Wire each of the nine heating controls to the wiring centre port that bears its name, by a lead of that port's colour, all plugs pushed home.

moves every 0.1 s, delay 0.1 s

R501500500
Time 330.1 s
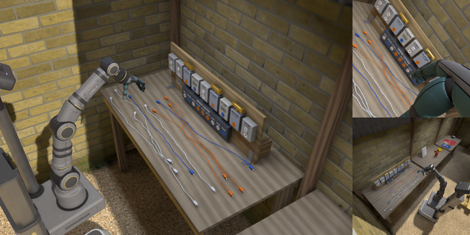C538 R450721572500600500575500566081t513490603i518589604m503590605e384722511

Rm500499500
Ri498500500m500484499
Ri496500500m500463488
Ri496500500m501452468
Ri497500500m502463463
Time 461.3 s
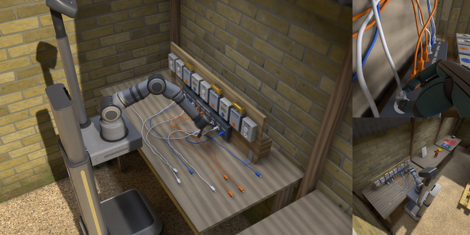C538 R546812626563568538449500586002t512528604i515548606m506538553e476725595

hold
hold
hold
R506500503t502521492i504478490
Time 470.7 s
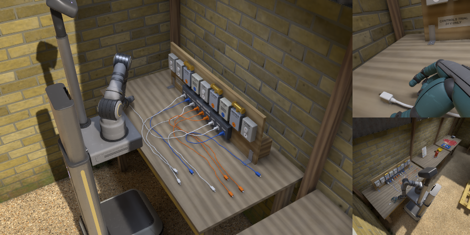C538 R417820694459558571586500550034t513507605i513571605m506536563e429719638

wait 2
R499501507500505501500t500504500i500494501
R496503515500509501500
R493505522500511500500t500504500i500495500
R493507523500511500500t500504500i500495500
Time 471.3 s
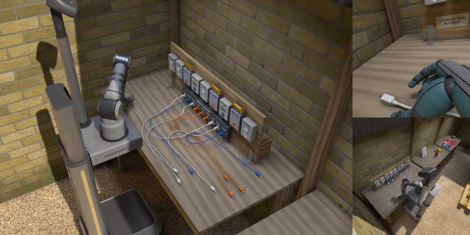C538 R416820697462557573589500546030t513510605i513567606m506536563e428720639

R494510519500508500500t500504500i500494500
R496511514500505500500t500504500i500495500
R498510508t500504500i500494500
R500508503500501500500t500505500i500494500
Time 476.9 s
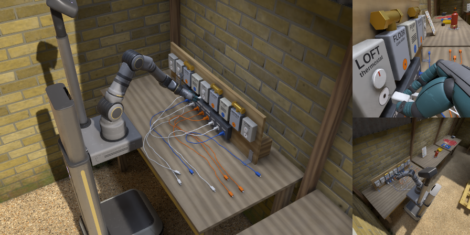C538 R530784647569563535546500411005t513524605i513547606m506538555e447701612

R504498500497496506500
R504499501498497504500
R504499501
R504500501
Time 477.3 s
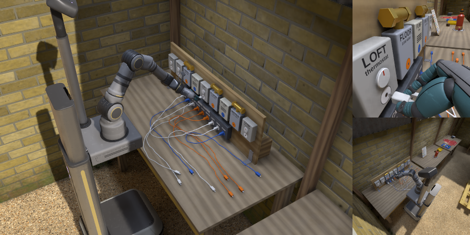C538 R531784647563569536550499413005t513524605i513547606m506538555e447701610

R504500502
R505500502
R505499502
Rt501507498m500499501
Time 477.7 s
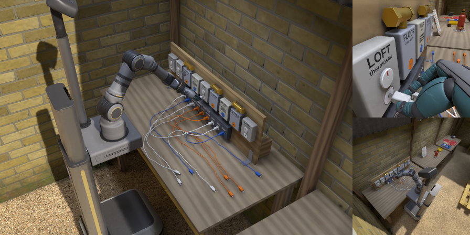C538 R532784648563569536550499413005t513524605i513547606m506538555e448701611

Rt502508498i501493498
Ri501492497m500500499
Rt503509498i502490497
Rt503510497i502489496
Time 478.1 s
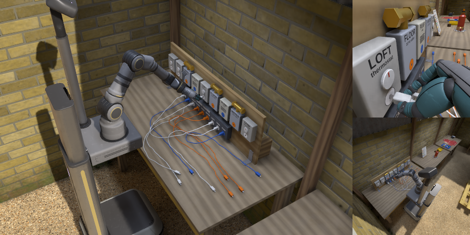C538 R532784648563569536550499413005t512525604i513547606m506537555e448702611

Rt503514496i502486494m500500499
R504501503t504523492i504477489
R505501504t505529488i506472485
R507501506t505529487i506473484m500500499
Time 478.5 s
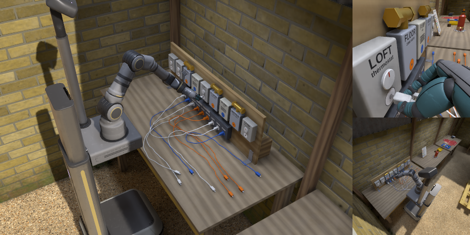C538 R533784648563569536550499413003t512526604i513547606m506537554e448702611

R509500508i506472484
R511500509t506528488
R511501509t507526488
R510501509t506526488i506470483
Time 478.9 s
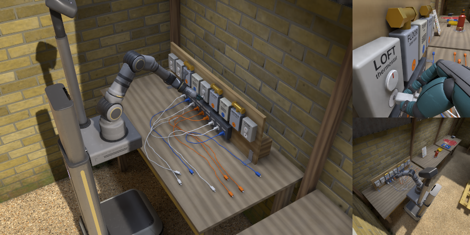C538 R534784649563569535549499413002t508528603i513548606m506537553e450703612

hold
hold
hold
hold
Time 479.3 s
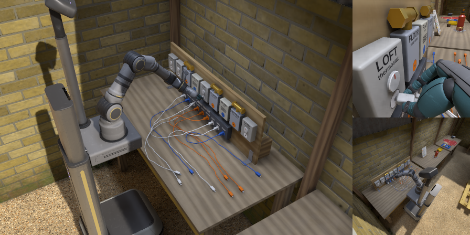C538 R535784649563569535549499413001t506529603i513548606m506537553e450703612

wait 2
R508502509
R508502511
R508502512
R508502512
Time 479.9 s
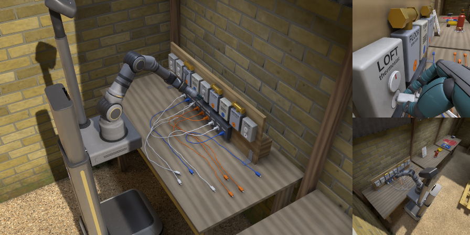C538 R535784649563569535549499413001t506530602i513548606m506537553e450704612

R508502512
hold
hold
R505502509502498498500t505512496i503483493
R501502506503498497500t500499500i500499500
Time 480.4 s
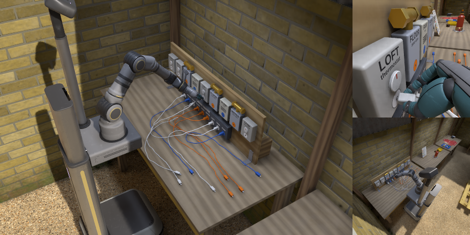C538 R535784649564569534548499413000t505530602i513549606m506537553e450704613

R496503502504498495500i500501500
R490502497504499493500t500498500e489495502
R485502492505499492500t500498500i500500499
R484501490505499493500t500497500i500501499
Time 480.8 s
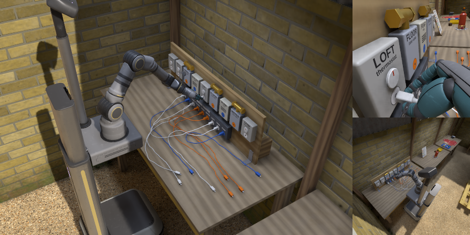C538 R532784649568561539550500413005t506528602i513553607m506537553e447702613

R489500492503500495500t503493501i500506499m500500502
Rt505494502i500506499m500499506
Rt505497502i500504500
Rt504499501i500501500m499500505
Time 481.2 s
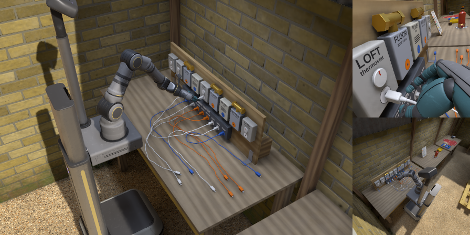C538 R529784647571557541550500413012t509522604i513557605m506537557e445701613

R500500499i500499500m499500504
Rt502504500i500497500
R500501499t501505500i500494500
R500502500m500500501
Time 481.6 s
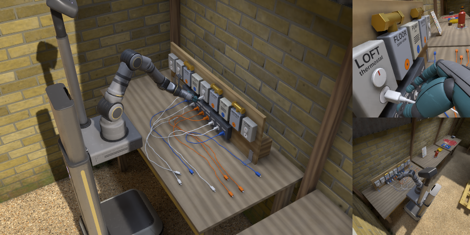C538 R529784647571557541550500413009t512525604i513556606m505536561e445701613

Rt500504500i500494500
Rt500504500i500494500
R501500500i500494500
R502500500t500504500
